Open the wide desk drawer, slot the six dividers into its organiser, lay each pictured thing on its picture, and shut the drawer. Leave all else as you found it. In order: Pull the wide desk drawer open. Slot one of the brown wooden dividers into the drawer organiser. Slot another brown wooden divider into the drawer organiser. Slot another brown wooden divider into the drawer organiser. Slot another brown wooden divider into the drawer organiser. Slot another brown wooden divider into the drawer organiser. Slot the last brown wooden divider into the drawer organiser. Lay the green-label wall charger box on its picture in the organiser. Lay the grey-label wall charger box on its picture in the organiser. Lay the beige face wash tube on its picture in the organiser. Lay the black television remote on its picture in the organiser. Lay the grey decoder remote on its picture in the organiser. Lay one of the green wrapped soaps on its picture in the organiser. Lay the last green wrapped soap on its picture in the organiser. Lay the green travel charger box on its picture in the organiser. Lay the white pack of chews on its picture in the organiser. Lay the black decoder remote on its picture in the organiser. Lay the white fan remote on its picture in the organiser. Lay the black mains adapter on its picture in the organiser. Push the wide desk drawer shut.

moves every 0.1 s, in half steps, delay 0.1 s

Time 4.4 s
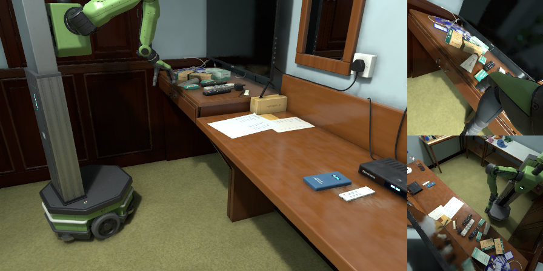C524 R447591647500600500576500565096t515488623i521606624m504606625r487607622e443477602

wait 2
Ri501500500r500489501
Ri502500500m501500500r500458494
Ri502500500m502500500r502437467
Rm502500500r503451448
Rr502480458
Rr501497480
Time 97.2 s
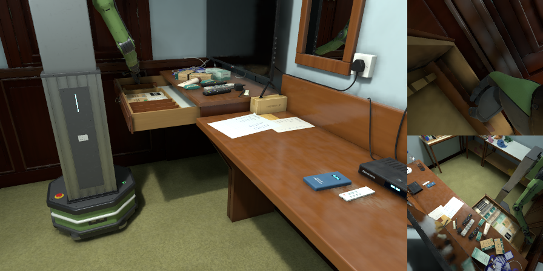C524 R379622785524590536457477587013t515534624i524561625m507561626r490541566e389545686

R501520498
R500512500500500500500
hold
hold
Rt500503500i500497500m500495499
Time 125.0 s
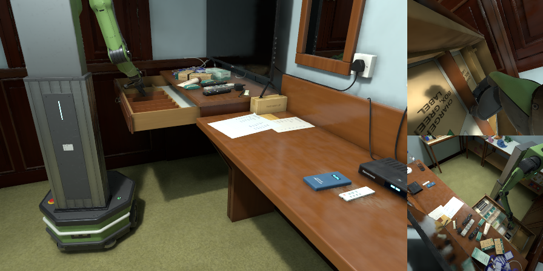C524 R401628728541586531455489589010t514535624i524559625m506559625r490543556e394551630

R500498500r500499505
R500484500i500501500r500499505
R500464500t501499500r500499505
R501442503r500499505
R501428505500502500500t500496500i500504500m500503500
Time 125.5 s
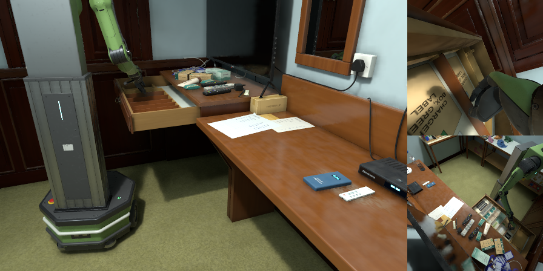C524 R401624728541586531455489589013t515533624i524560625m506561625r490541564e395550628

R507428532499502497500t500493500i500507500m500507500
R514438564498504496500t500497500i500504500m500503500
R519448590496506495500t500491500i500509500m500509500
R520456600496508495500t500497500i500503500m500503500
R519456602495508497500t500489500i500510500m500510500
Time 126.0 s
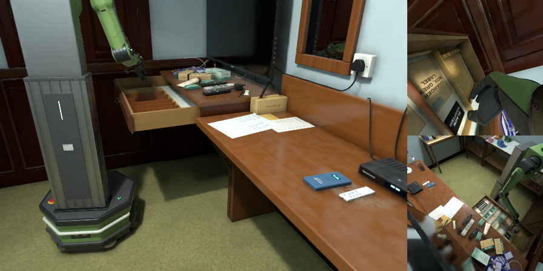C524 R405606744545585528459492591031t515524624i524570625m506570625r490541566e398549639

R519450599495508497500t500497500i500503500m500502500
R519442594495508497500t500490500i500510500m500510500
R518436592495506497500t500497500i500502500m500502500
R517432586494506499500t500490500i500509500m500510499
R513432577496506500500t500498500i500502500m500502499
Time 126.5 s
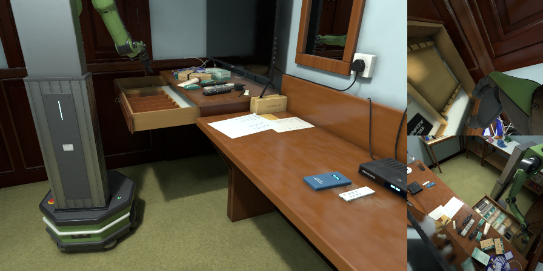C524 R409593767548585521464497593048t515516624i524578625m506578626r490541566e396543660

R511442560497506501500t500491500i500509500m500509500
R509456540497504501500t500485500i500515500m500515500
R505476519t501477499i500519500m500522500
R500490507i500514500m500518500
Ri500508499
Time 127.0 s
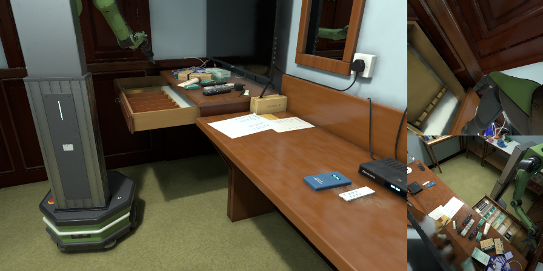C524 R411582778548586517468500595096t515490624i524602625m506603625r490541566e395535675

Ri500504499m500503500
hold
hold
B501500495
B505500483
B509500467
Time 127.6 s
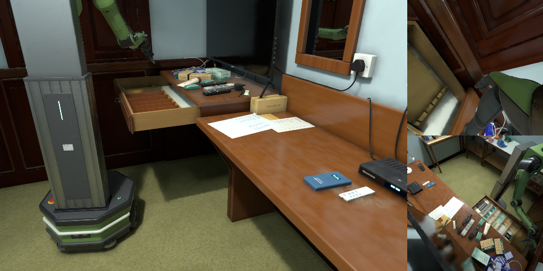C524 R411582778548586517468500595096t515488623i524606624m506606625r490541566e395535675

R503502499 B513499452
R504502500 B516499440
B519499432
R501500498500500500500 B520499427
B520499425
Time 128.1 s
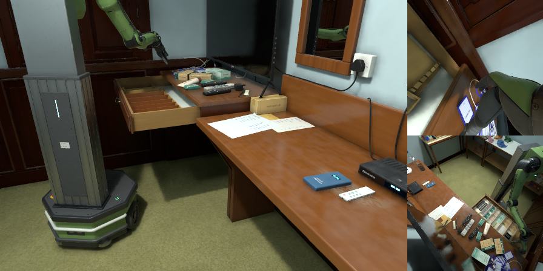C524 R440582769551586508485500599096t515488623i524606624m506606625r490541566e406535670

R501500498 B520499426
B519499431
B517499439
R499500502 B513499451
B509499466
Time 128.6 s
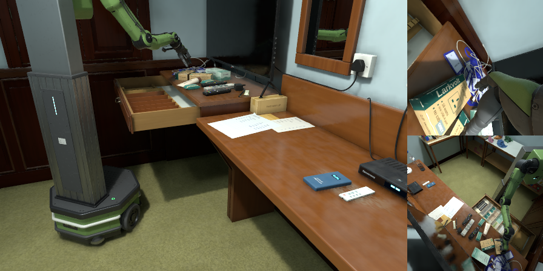C524 R479582747551586495510500599096t515488623i524606624m506606625r490541566e421535660

R497498501 B505500482
hold
R496498502
hold
hold
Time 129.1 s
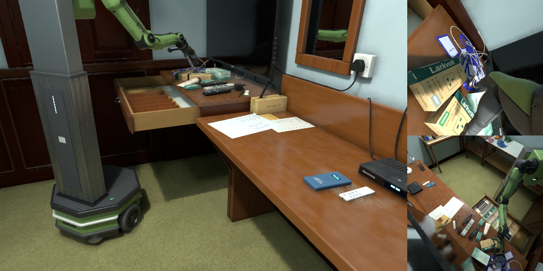C524 R487582740551586492517500599096t515488623i524606624m506606625r490541566e424535657

hold
R508522491
R514544485500502500500
R515558483
R513558486499502502500
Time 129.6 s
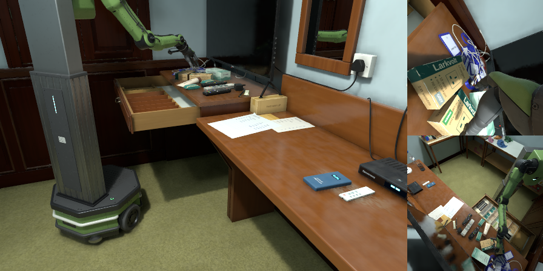C524 R489588739550586491518500598096t515488623i524606624m506606625r490541566e424535657

R507550492
R501536498
R499518502502500501500
hold
hold
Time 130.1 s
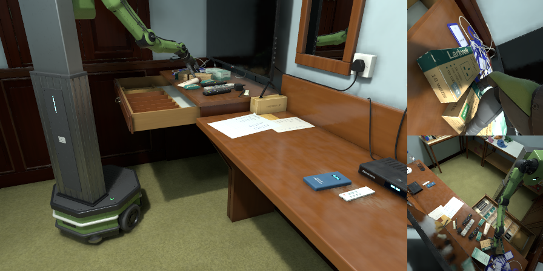C524 R490597737549586491518500598096t515488623i524606624m506606625r490541566e425534660

Rt500508501i500496501m500496500
Rt500509501m500495500
Rt499504501i500493501m500495500
Rt499500501i500499501m500495500
Rm500495500
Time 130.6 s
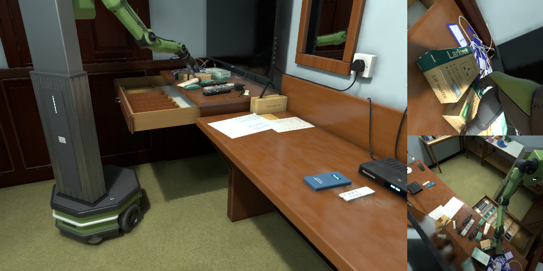C524 R490597737549586491518500598094t515492624i524601625m506601625r490541566e425534660

Rm500495500
Rt500501500m500501500
Rt500509502i500494501m500497500r500500499
Rt500517503i499490502m500493500r500500497
Rt501523504i499489503m500489500
Rr500500497
Rt501521503i500489502m500489500r500500497
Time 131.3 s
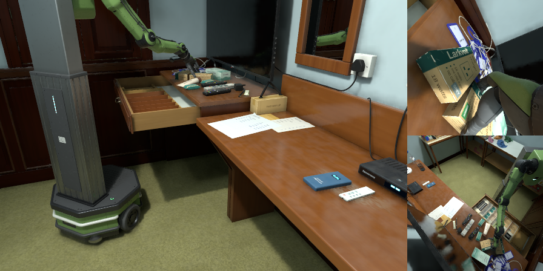C524 R490597737549586491518500598090t515494625i523601626m506597625r490541563e425534660

Ri500487502
Rr500500497
Ri500491501
R500498500i500492501r500501497
R500480500
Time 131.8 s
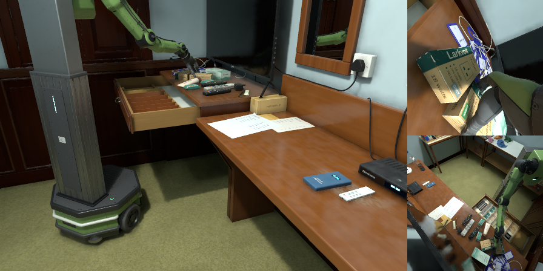C524 R490597737549587491518500598088t515494625i524598626m507597625r490541559e425534660

R497456501499500497500
R492428502t501521502m499489500r500501498
R478412501499498497500
R446418496500494500500
R413430491499492502500
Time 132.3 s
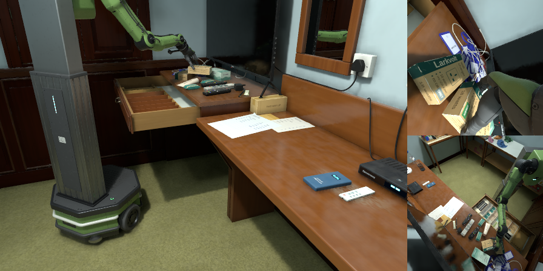C524 R485580737551586491517500599087t515496625i524598626m506597626r490542556e423537654

R396440481500490504500
R400442474500490504500
R419456471500492504500
R444468477500496504500t499519502m500488500r500501500
R470484487
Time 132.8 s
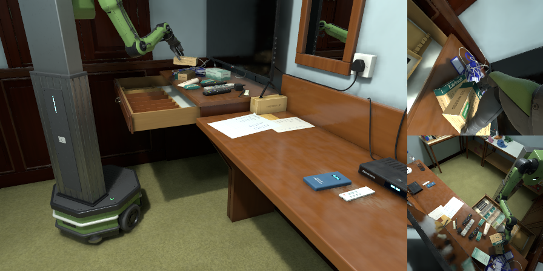C524 R462567731548587495510501600087t515496625i524598625m506597626r490543556e413545645

hold
hold
hold
R500500500
B497500507
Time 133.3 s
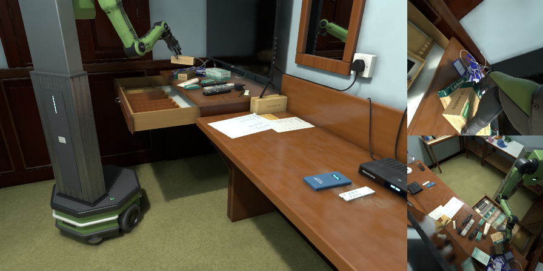C524 R461567731547588495510501600087t515496625i524598626m507597626r490543556e412545645

B491500521
R497498501 B484499538
B478499552
R496496500 B474499563
R498498499498498499500 B471498570
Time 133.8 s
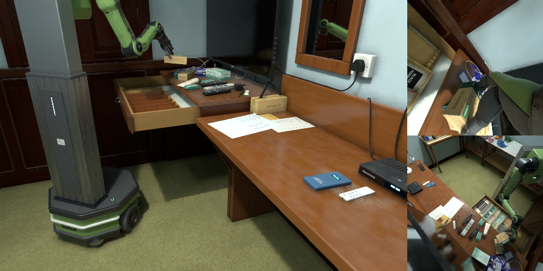C524 R446567737547588500498501600087t515496625i524598626m507597626r490543556e408545646

B469498576
R500500500 B468498576
B469498573
B472498568
B476498558
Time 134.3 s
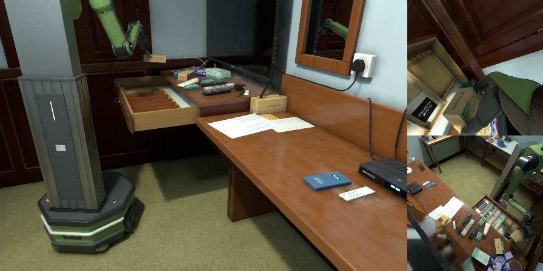C524 R408567746546588512471502596087t515496625i524598626m507597626r490543556e395545649

B480499546
B486499531
R503500499 B494499515
R504500500502502501500
R503502502
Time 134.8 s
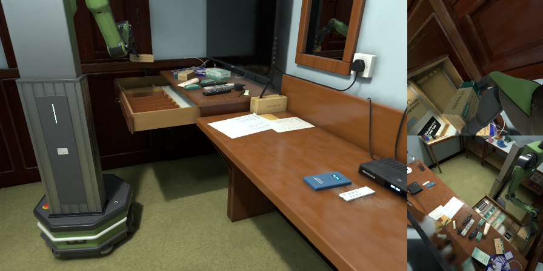C524 R390566746544588518459502591087t515496625i524598626m507597626r490543556e388545648

R501502503500500500500
hold
R499496497t500518502i501492502m498487500
hold
hold
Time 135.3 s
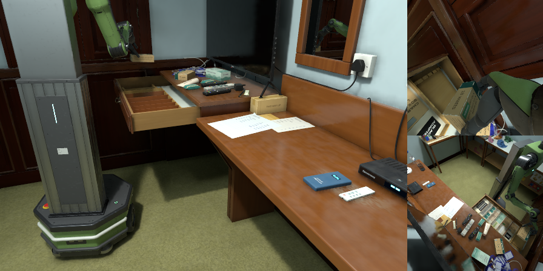C524 R390567747544588518460501592087t515496625i524599626m506597626r490543556e389545648

R499518486 B500500500
R496538467501500503500
R494558448500502504500
R492568435499502506500
R492574426498502508500
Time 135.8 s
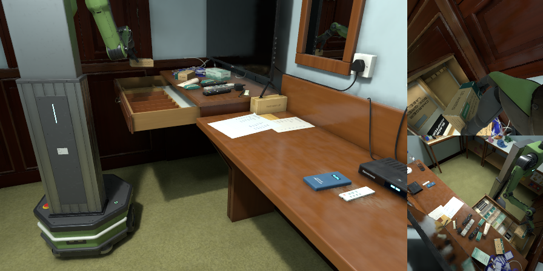C524 R389576739542589518461500592087t515496625i524599626m506596626r490543556e389548641

R493570422498502508500
R491568416498502508500
R490564413498502508500
R492558414498502508500
R493552422498504508500
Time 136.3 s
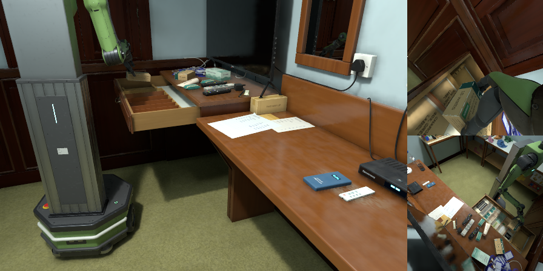C524 R387594718536592515463500593087t515496625i524599626m506596626r490543556e390551619

R495546446499502506500
R498540471
R499526490499500502500
Ri500491501m500489499
hold
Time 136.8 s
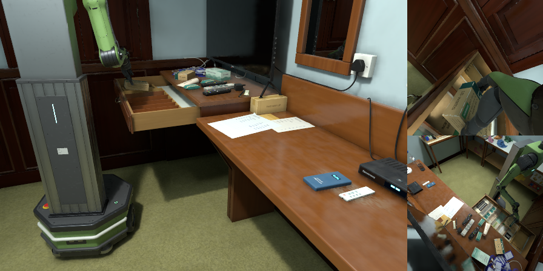C524 R386603708533593514464499593087t515495625i524599626m506596626r490543556e391550607

hold
hold
hold
R500512500
R500524500
R500532500
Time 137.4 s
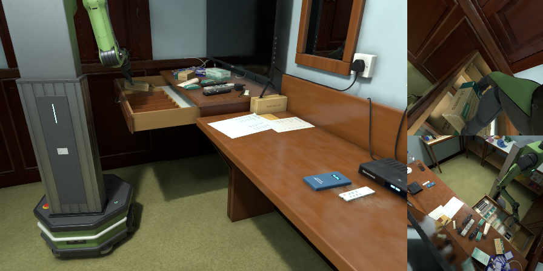C524 R386604708533594514464499593087t515496625i524598626m506597625r490543556e390550607

R500532500
R500532500500500500500
R500532500
R500530500
R500530500500500500500
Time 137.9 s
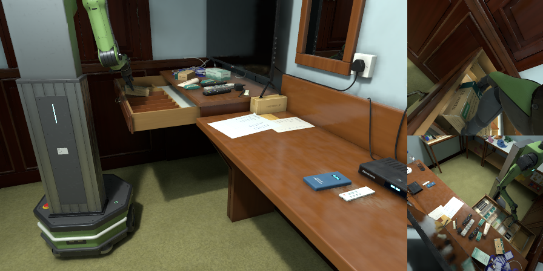C524 R386614707532594513463499593087t515496625i524598626m506597625r490543556e389551609

R499530502
R498530499
R495526497499500502500
R493520496
R494510499
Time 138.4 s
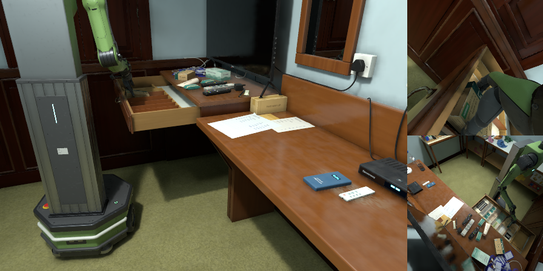C524 R385621707531594513463499593087t515496625i524598626m506597625r490543556e387551610

hold
hold
hold
Rt500509501i499496501m500494500
Rt500499500i500499500m500499500
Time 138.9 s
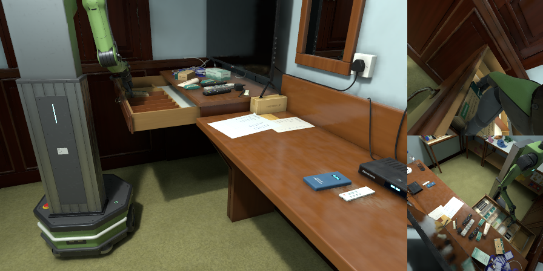C524 R385622707531594513463499593087t515495625i524598626m506597625r490543556e387551611

Rt500499500i500502500m500502500
Rt500499500i500503500m500503500
Rt500499500i500503500m500503500
Rm500502500
hold
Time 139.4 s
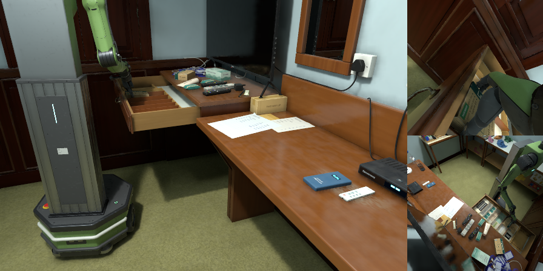C524 R385622707531594513463499593095t515491624i524602625m506600625r490543556e387551611

Rt500501500i500501500m500503500r500499502
R500486500r500499505
R500460500t500499500r500499505
R509438501498504499500i499500500r500499505
R526430503493512500500r500499505
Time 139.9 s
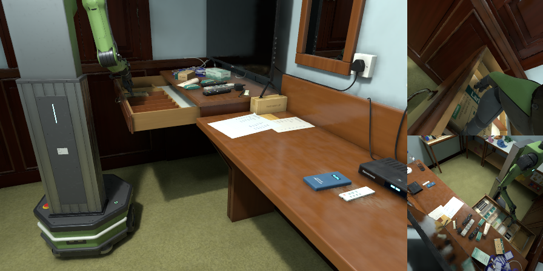C524 R385617707531594513464499593096t515491624i524603625m506603625r490542560e388551609

R546440508486524504500t500499500i500501500m500501500r500499504
R564456514481536505500i500501500r500499503
R575466514479542504500m500501500
R580466514481546501500m500501500
R580460510484548500500t501499500i500501500m500501500
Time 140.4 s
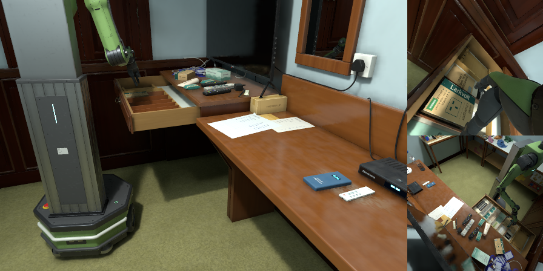C524 R397605709530595494486511598096t515490624i524604625m506604625r490540566e397549616

R578456506487548499500
R574454504489548496500t500499500i500501500m500501500
R572456503490548497500
R571460502493550496500m500501500
R571464502496550495500
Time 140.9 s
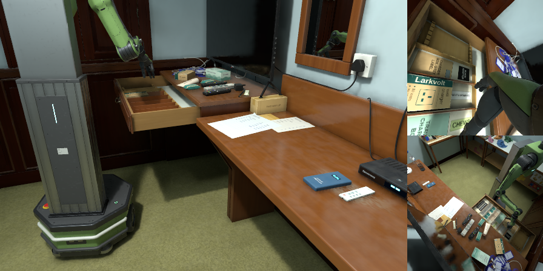C524 R416594710523593471529522593096t515489623i524605625m506605625r490540566e408545628

R569470501496550495500
R567474500497550494500
R568478498499550495500t500499500i500501500
R567482497501550494500
R568486495502550492500
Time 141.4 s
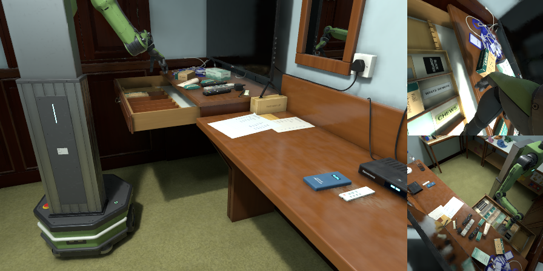C524 R433587710511591461568522570096t515488623i524606624m506606625r490540566e416539637

R567488493502550492500
R566492490502550492500
R566494490502550492500
R565494487503550490500
R565494485504548489500
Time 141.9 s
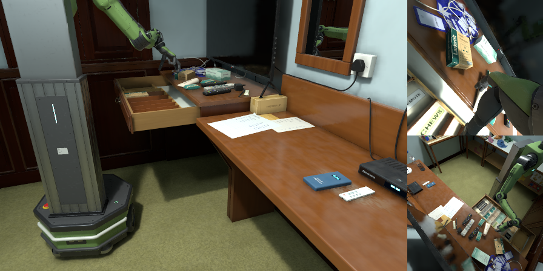C524 R450584708498592460593516532096t515488623i524605625m506606625r490540566e421533645

R563494479504548489500
R561494475504550489500
R559492474503550488500
R556490472503548488500
R548490473503542488500
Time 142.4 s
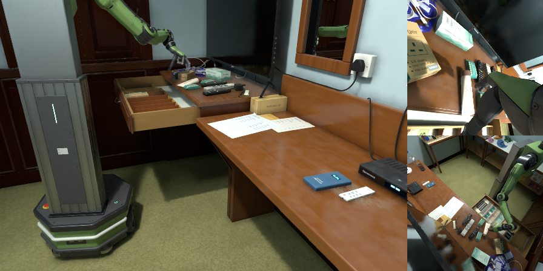C524 R466583704490594467599506488096t515488623i524605625m506606625r490540566e425526651

R535492476502532489500
R521494484501520494500
hold
hold
R498500499
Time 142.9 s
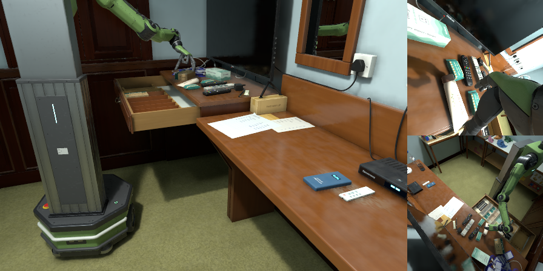C524 R474581699489595471593500464096t515488623i524605625m506606625r490540566e427522654

hold
B503500500
B514500500
B528500500
B543500500
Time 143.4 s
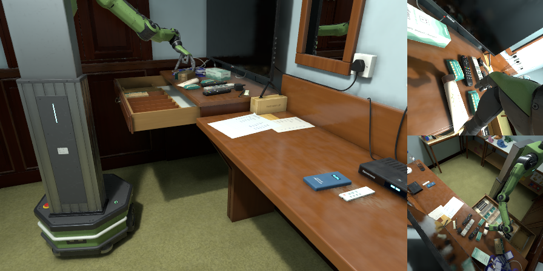C524 R474581700489595471593500464096t515488623i524605625m506606625r490540566e427522656

B553500500
B560500499
B562500499
B561500499
B554500499
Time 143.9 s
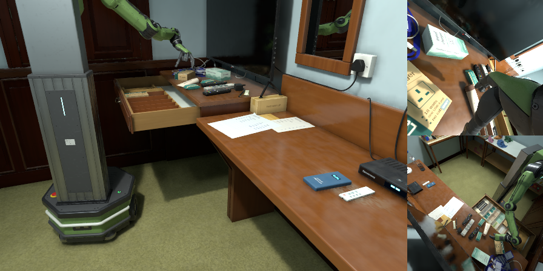C524 R472582728489595471593500464096t515488623i524605625m506606625r490540566e425522683

B545500499
B532500500
B517500500
hold
hold
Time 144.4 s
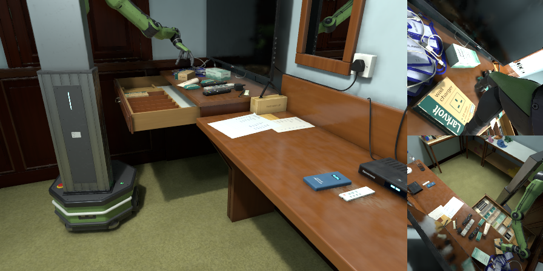C524 R470582749489595470593500464096t515488623i524605625m506606625r490540566e423522703

hold
hold
hold
hold
hold
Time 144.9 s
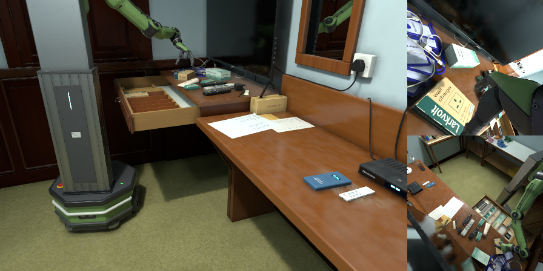C524 R470582748489595471593500464096t515488623i524605625m506606625r490540566e424522703

R498502499
R498518503506500497500
R496538507512500495500
R494552506515500495500
R495554504516500493500
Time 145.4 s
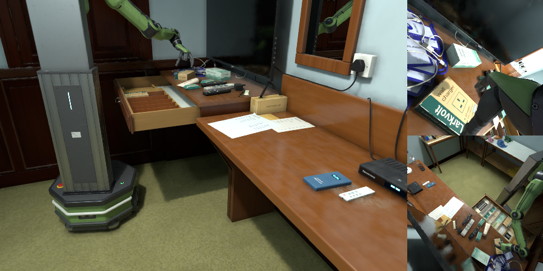C524 R470585749490596475593500464096t515488623i524605625m506606625r490540566e423524702

R496548502515500495500
R498538499512500495500
R500520500
hold
hold
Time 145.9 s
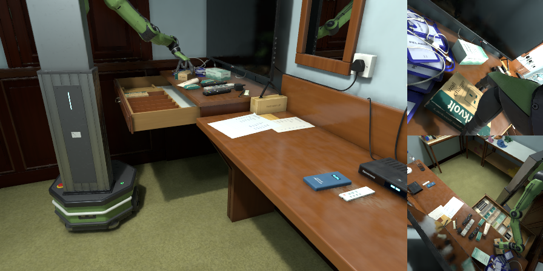C524 R469596750494599486593500464096t515488623i524605625m506606625r490540566e420527700

Rt500506502i500495501m500496500
Rm500495500
Rt500506501i500501500m500495500
Rt500501500m500495500
Rm500495500
